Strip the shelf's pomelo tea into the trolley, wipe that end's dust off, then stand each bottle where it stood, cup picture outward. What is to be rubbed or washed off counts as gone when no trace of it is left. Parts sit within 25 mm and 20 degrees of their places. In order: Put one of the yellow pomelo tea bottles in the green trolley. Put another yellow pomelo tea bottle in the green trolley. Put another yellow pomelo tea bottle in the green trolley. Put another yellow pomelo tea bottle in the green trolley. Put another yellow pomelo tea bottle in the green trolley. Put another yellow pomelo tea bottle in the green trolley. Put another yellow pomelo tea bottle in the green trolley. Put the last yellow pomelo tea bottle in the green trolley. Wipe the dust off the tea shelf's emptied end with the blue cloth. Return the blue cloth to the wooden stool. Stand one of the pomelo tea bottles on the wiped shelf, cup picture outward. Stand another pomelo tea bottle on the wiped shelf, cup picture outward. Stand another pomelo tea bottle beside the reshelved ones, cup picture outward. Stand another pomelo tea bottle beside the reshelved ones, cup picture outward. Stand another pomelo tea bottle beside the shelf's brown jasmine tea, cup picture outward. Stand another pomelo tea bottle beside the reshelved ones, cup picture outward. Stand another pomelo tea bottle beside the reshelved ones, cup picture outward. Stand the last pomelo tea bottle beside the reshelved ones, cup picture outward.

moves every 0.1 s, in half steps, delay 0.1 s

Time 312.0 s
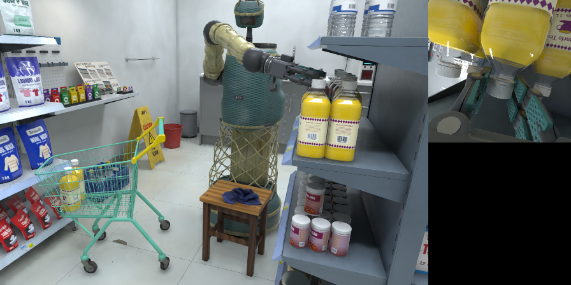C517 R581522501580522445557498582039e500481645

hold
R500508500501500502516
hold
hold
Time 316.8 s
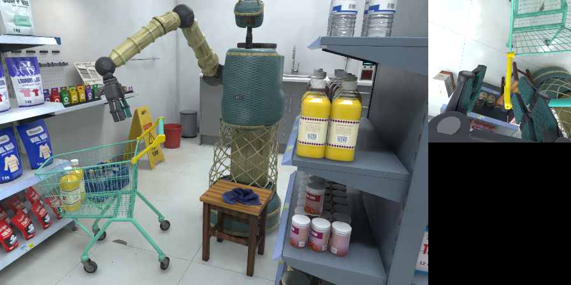C517 R392578598528596495520500598055e458462665

R410542550502488514500e471536485
R408544551501488512500e459534493
R409546553501488512500e467544486
R413544551501486512500e468544488
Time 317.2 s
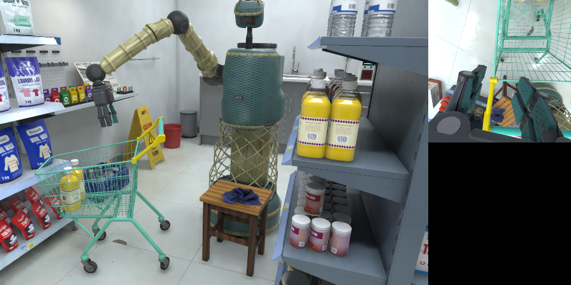C517 R372588609519598498511500599055e451470663

R415542551501486512500e454536500
R412542556501488510500e444534509
R412546556501488510500e451542503
R413546553499486511500e458550497
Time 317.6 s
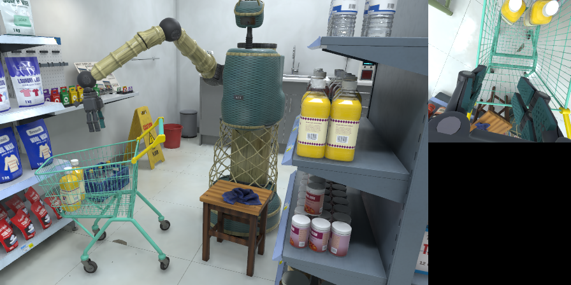C517 R353598621512599500501500600055e441479662

R415542553498486509500e452546505
R414542555500486508500e441542519
R412544556500486508500e437540526
R416550555498488509500e437544528
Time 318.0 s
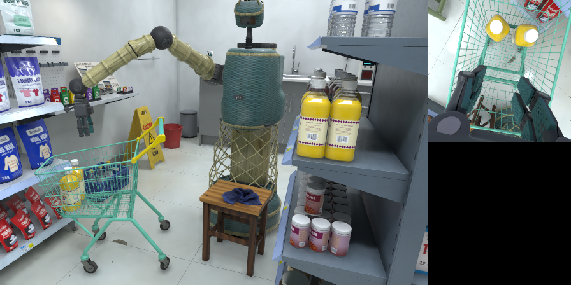C517 R334607633506600501491500600055e429489664

R421554551498488509500e440546529
R433566544498488507500
R444580537499490504500
R459588526499494504500
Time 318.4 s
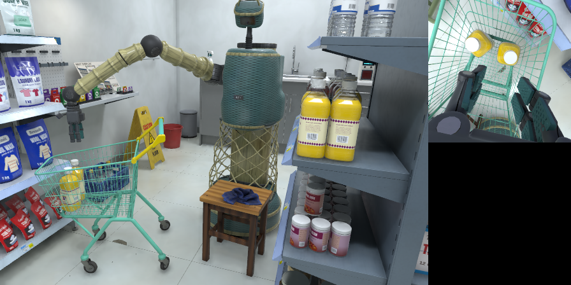C517 R317620644502600500482500598055e415500671

R477586515499496504500
R491568507e481546505
R498544501
R502522499
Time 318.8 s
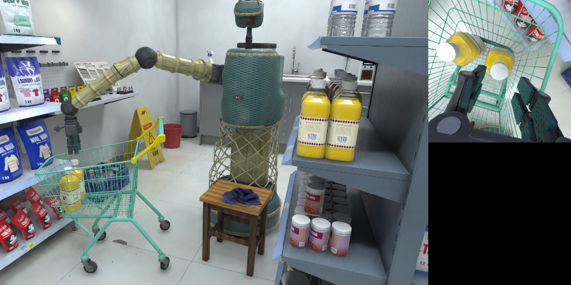C517 R310639648500600501478499598055e407515673

R501506498
hold
R503498497
hold
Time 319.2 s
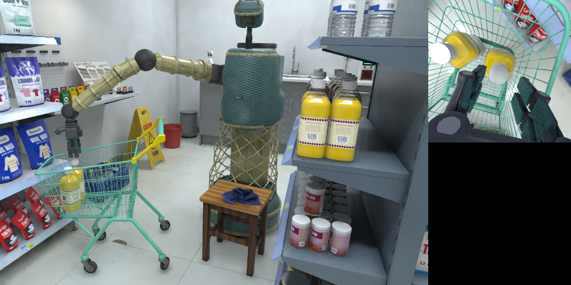C517 R310641648500600500478500598055e407516673

R502502499500498500500
R504510499500494500500
R506524500500492500500
R506542500500490500500
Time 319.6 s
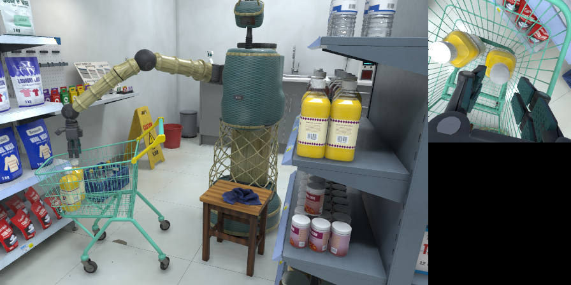C517 R311643648500600500475500597055e407517672

R506552498500490500500
R504554499
R502546501
R499532502
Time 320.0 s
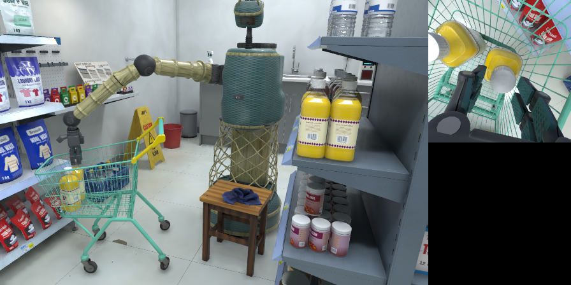C517 R312653647500600501470499595055e406524672

R501516502
R502506501
hold
hold
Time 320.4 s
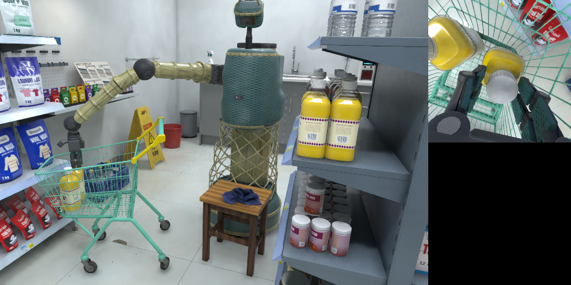C517 R312658648500600500470500596055e405528672

R500498500
R500498500500500500460
R500498500500500500460
R502498499500500500460
R502498499500500500460
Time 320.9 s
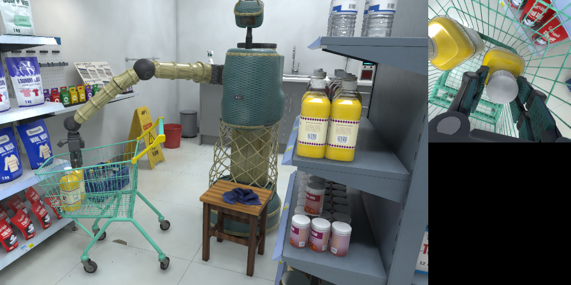C517 R312658648500600500470500596040e405528672

hold
R502498499
hold
hold
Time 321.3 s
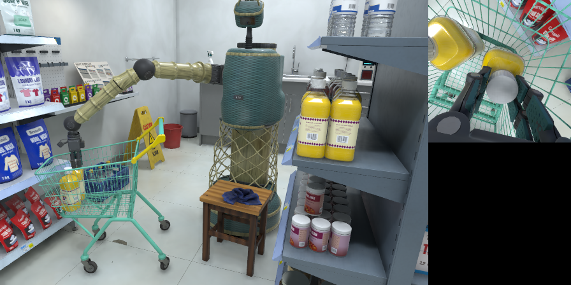C517 R312658648500600501470499596040e405528672

hold
hold
R502494499e496490507
R502488499e494486508
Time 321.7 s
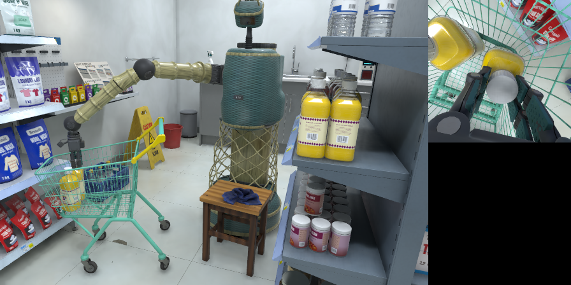C517 R312658648500600501470499596040e405528673

R502474499e501480502
R499454498
R500432500
R501410502e523442487
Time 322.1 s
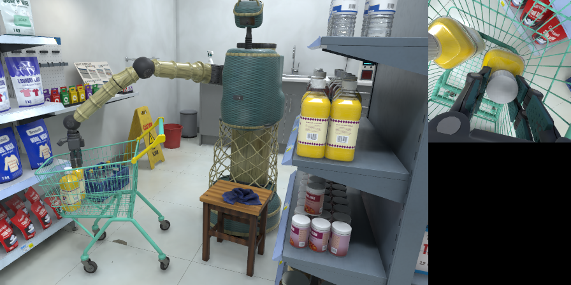C517 R312655648501600501471500596040e405525673

R500398500e531436485
R502390499
R502384499
R500378500
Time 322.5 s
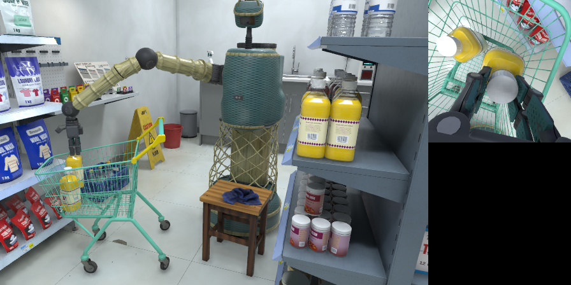C517 R312633648500600501470500596040e412508671

R502378499
R502378499e522428511
R503378497e520430513
R507378496e522434511
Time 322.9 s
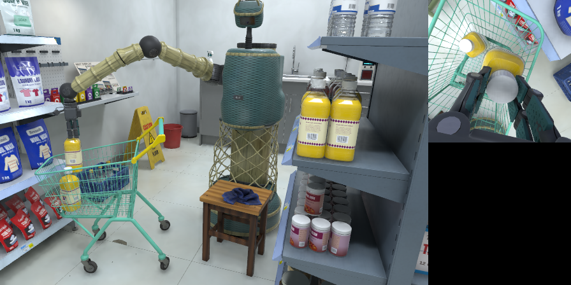C517 R312612648500600501471499596040e416497672

R519384486500502500500e533436505
R539392475499504498500
R558408463500506494500
R576426454502508491500
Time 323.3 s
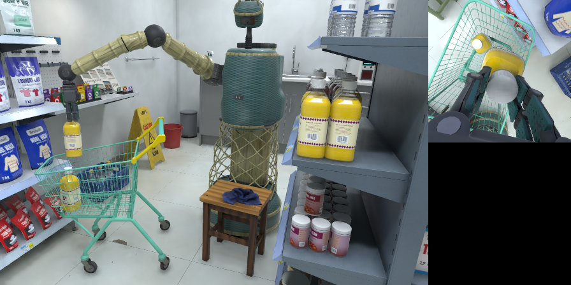C517 R316589645501600501472500596040e423483673

R584440445502510491500
R590448442502510491500e559470475
R590448442504510491500e557470482
R592450443503510489500
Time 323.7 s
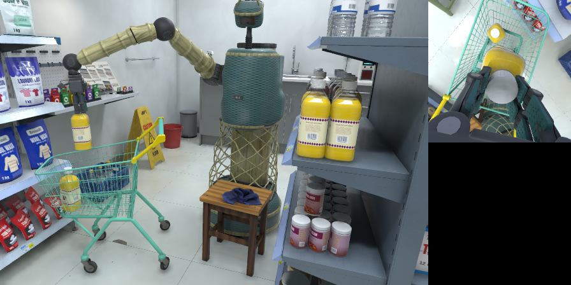C517 R333577634508600502479500598040e436476668

R594450442501510489500
R594450442501508489500
R593452445501508487500e553478487
R593454445501510487500e547478491
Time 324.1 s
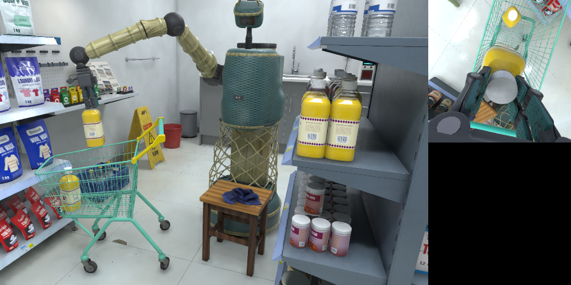C517 R352567622516599503486500599040e449470663

R593454447503510487500e548478493
R595454446503510487500e548480493
R597454446500510485500e546482495
R597456448500510485500e546482495
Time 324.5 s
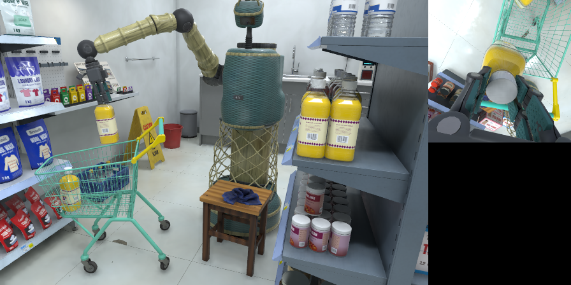C517 R372559610525597502493499600040e460466661

R596460450500510484500e543484498
R597462452500510484500e537480504
R597462454500510484500e532474510
R601462453500510484500e534476509
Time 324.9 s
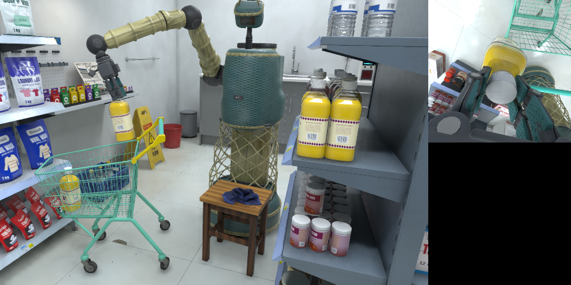C517 R395551598537593500502500600040e472460661

R603464452499510482500e537480506
R604468454499510482500e538484504
R605470458498510480500e538484504
R604474463497510480500e532482510
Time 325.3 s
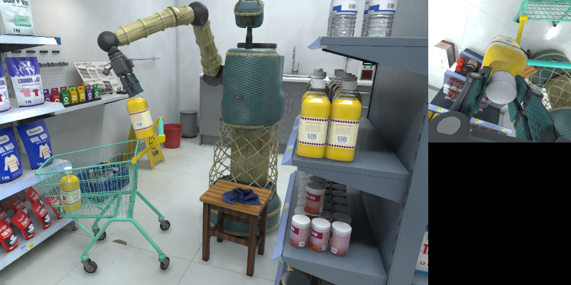C517 R415546589547588496509500600040e478457662

R604476463498510478500e514476519
R606474462497508476500e492468531
R607474460495508476500e495470526
R606472462495508476500e511480516
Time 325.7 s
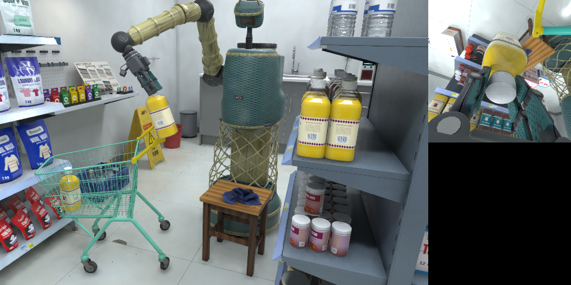C517 R440542580560579490516500599040e484451667

R608472462495506476500e521488507
R603472461495506476500e502486514
R601474461495506476500e485482521
R600472464495506476500e494486514
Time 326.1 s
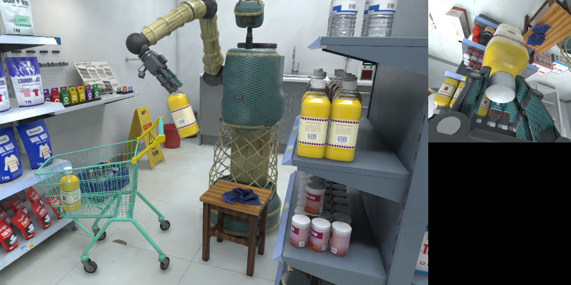C517 R460538572569571486521500598040e487448669

R604468463495506474500e508492506
R607470460494506477500e507496502
R605472458494506477500e484494509
R603472461494506477500e481496507
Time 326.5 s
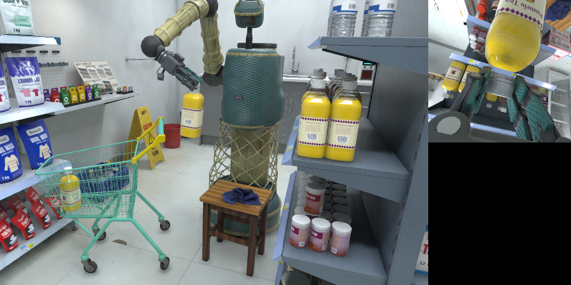C517 R483534564579559480525500597040e489446671

R603468461494504477500e499500498
R605468460494504479500e512504492
R605470460494504479500e516508489
R601470461494504479500e515510487
